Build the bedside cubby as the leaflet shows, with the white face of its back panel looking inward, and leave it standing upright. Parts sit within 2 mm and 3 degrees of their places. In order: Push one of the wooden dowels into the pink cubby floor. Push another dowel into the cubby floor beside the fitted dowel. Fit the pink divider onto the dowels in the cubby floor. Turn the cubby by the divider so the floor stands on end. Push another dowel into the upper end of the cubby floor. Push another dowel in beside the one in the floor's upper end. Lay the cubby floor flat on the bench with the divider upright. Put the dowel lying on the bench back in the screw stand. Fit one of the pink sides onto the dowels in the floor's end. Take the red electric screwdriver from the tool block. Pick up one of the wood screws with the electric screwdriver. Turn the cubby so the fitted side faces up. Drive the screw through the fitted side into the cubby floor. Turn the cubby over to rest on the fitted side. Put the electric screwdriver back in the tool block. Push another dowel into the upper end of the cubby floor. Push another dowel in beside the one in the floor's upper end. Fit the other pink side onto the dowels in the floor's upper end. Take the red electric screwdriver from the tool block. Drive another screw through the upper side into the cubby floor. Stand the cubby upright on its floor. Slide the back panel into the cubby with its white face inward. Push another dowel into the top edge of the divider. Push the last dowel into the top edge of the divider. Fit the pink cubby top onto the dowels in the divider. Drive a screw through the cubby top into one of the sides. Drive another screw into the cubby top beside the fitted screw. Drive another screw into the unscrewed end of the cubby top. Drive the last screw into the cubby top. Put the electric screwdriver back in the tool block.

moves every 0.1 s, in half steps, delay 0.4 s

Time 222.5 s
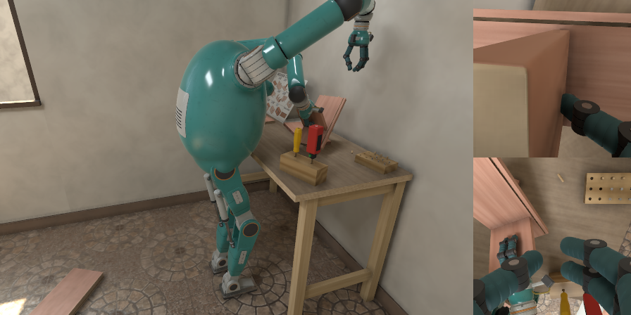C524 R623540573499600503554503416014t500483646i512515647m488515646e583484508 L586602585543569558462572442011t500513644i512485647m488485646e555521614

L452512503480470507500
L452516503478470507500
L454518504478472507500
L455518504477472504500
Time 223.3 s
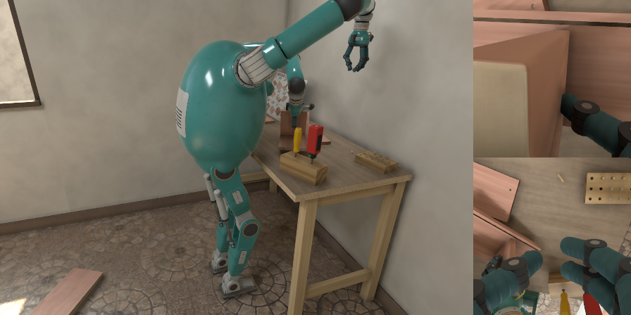C524 R623540573499600503554503416014t500483646i512515647m488515646e584484508 L566608586510590543485544412011t500513644i512485647m488485646e556528631

L489544502485492501500
L496536500485498501500
L497524501485500501500
L499512502483500500500
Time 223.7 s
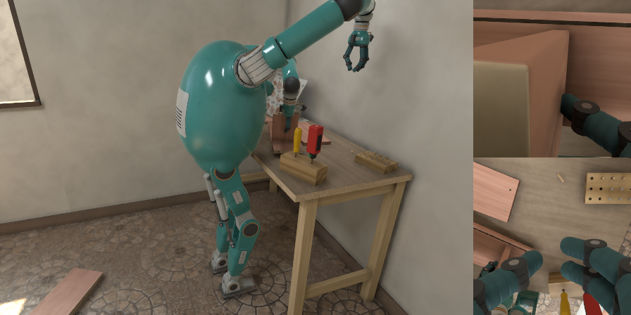C524 R623540573499600503554503416014t500483646i512515647m488515646e584484508 L557614587500596526502526404011t500513644i512485647m488485646e553534643

L499508502483500500500
L499508502483500500500
L499508502485502501500
L498508499489502500500
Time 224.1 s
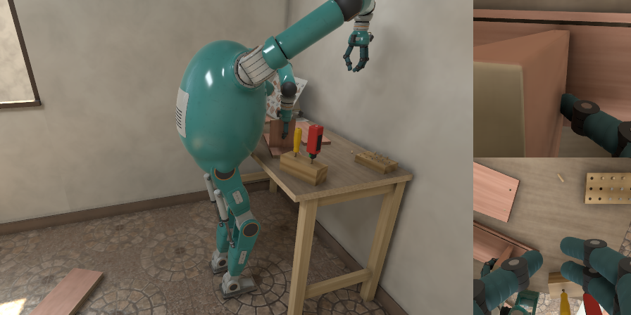C524 R623540573499600503554503416014t500483646i512515647m488515646e583484508 L556621587500599513504513401010t500512643i512485647m488485646e550539651

R501498498
hold
hold
hold
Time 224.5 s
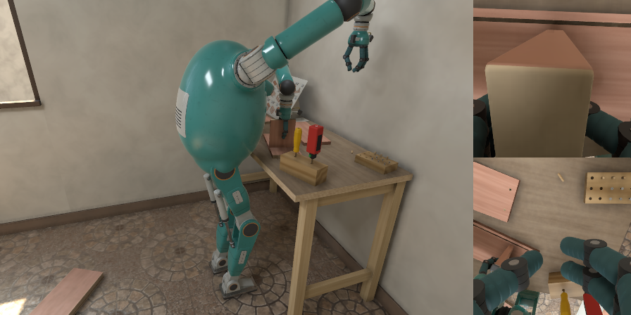C524 R623540573499600503554503416014t500483646i512515647m488515646e584484508 L556621587500600501504501400011t500513644i512485646m488486645e547540658

hold
hold
hold
R500498500
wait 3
L499514497497500501500t500478489i500521491m500521490
L499516497t500501500i500501500m500501500
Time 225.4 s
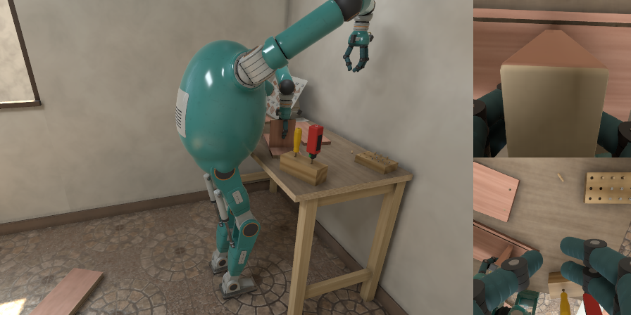C524 R623540573499600503554503416014t500483646i512515647m488515646e584484508 L556621587501600501504501400011t500513644i512485646m488486645e547540658

R501500498 L499514497t500502500i500499500m500499500
L499512497t500502500i500498500m500498500
Lt500503500i500497500m500497500
L499498497t500508500i500493500m500493500
Lt500513501i500486500m500486501
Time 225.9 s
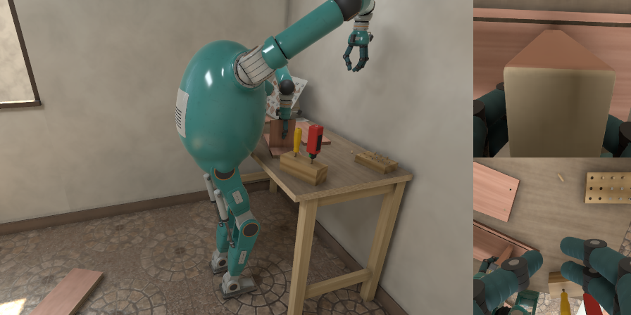C524 R623540573499600503554503416014t500483646i512515647m488515646e584484508 L556622587500600500504500400016t500516644i512483646m488483646e547541658

Lt500512501i500489500m500489501
Li500494500
Lm500498500
hold
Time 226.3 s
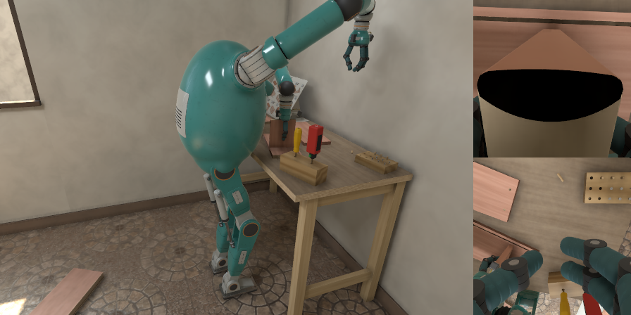C524 R623540573499600503554503416014t500483646i512515647m488515646e583484507 L556622587500600500504500400035t500526645i512473647m488474646e547541658

hold
L500502500
hold
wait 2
L500472500
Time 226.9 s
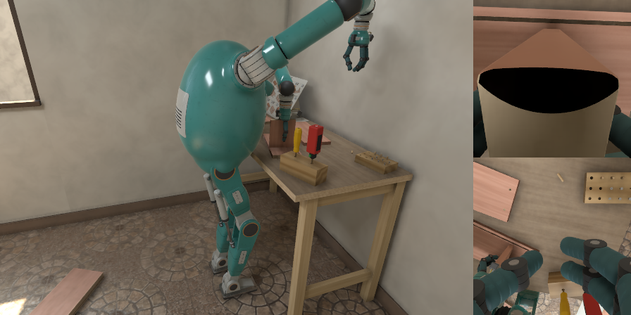C524 R623540573499600503554503416014t500483646i512515647m488515646e583484507 L556622587500600500504500400043t500531645i512470647m488470647e547541658

L500442500
L502426501
L500422500
L500420500
L501420503502498501500
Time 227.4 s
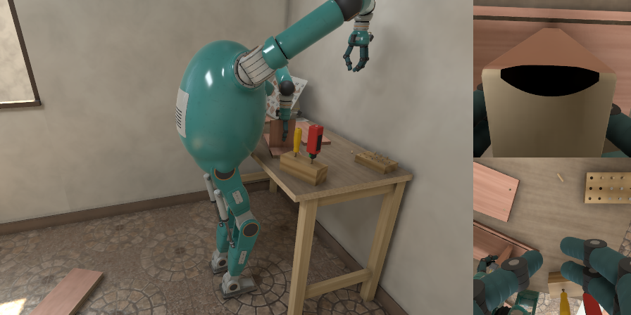C524 R623540573499600503554503416014t500483646i512515647m488515646e583484507 L556618587500600499504499400043t500531645i512470647m488470647e547538659

L502422511502484501500
L503422520499468502500
L504424527499458502500
L506428530500456500500
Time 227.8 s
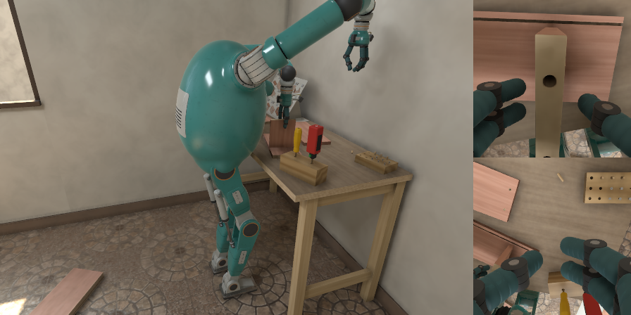C524 R623540573499600503554503416014t500483646i512515647m488515646e584484507 L556601587500600500504500400043t500531645i512470647m488470647e546527660

L504438527500460500500
L504448523502464501500
L504460519502472501500e481468510
L503472514500480500500e484474509
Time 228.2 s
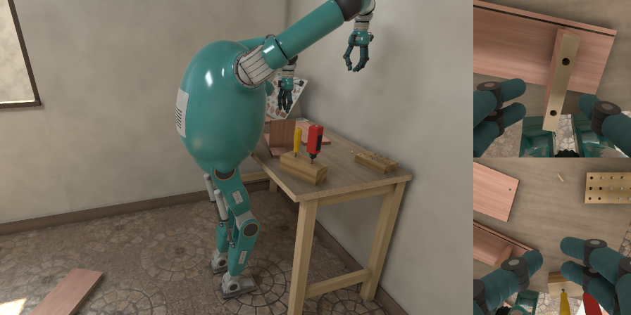C524 R623540573499600503554503416014t500483646i512515647m488515646e584484507 L557582593500600499532499405043t500531645i512470647m488470647e541516666

L502484507500490500500e492488505
Le500498500
hold
L500502500500500500500
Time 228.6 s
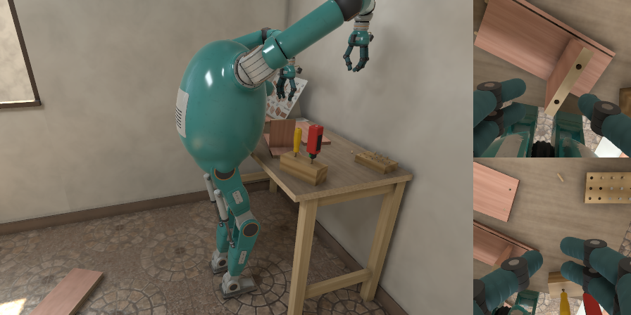C524 R623540573499600503554503416014t500483646i512515647m488515646e583483507 L558572597500600500552500415043t500531645i512470647m488470647e536509669

hold
B499499494
B498498483
B497497470
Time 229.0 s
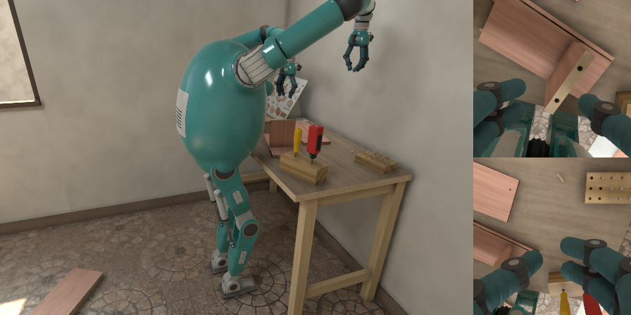C524 R623540573499600503554503416014t500483646i512515647m488515646e583484507 L557572597500600500553500415043t500531645i512470647m488470647e536509669

B496495459
B495494449
B495494440
B494493433
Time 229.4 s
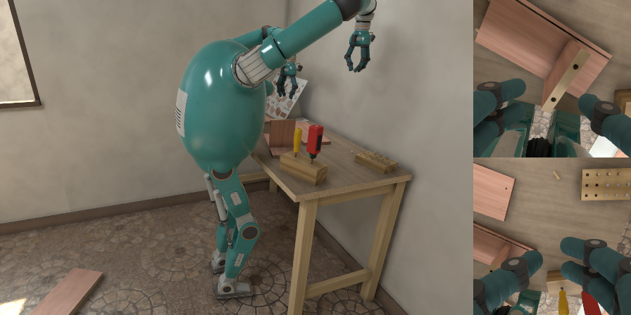C524 R623540566499600503550503413014t500483646i512515647m488515646e580484502 L559572593500600500549500413043t500531645i512470647m488470647e541509666

B493492428
B492492425
B492492424
B493492425
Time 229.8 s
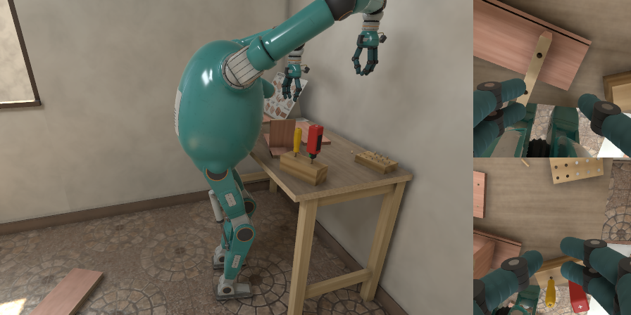C524 R620540539500600503534503406014t500483646i512515647m488515646e567484484 L562572577500600500532500405043t500531645i512470647m488470647e557509652

B493492428
B493492433
L500500500 B494493439
B495495448
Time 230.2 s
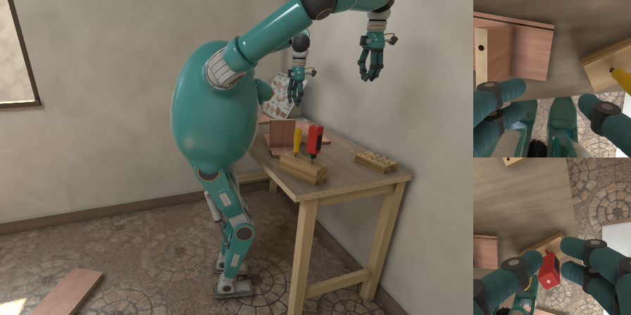C524 R607540501501600503508503400014t500483646i512515647m488515646e544484464 L560572553500600500507500400043t500531645i512470647m488470647e574509629

B496496459
B497497470
B499498482
B500499493
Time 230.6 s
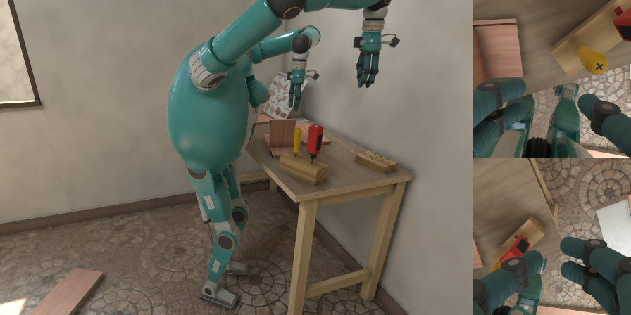C524 R593540478501600503491503400014t500483646i512515647m488515646e523484452 L556572537500600500489500401043t500531645i512470647m488470647e583509609

hold
hold
hold
hold
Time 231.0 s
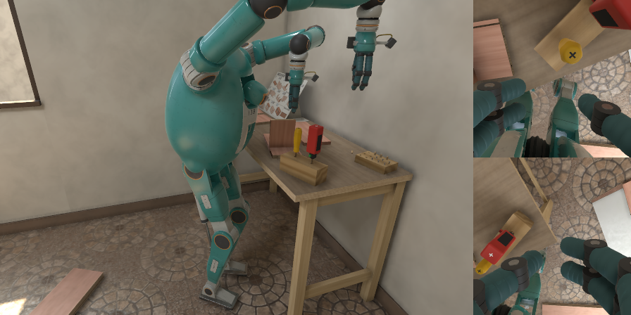C524 R589540472501600503486503401014t500483646i512515647m488515646e516484448 L554572533500600500485500401043t500531645i512470647m488470647e585509602

hold
hold
hold
L528518513500482500500
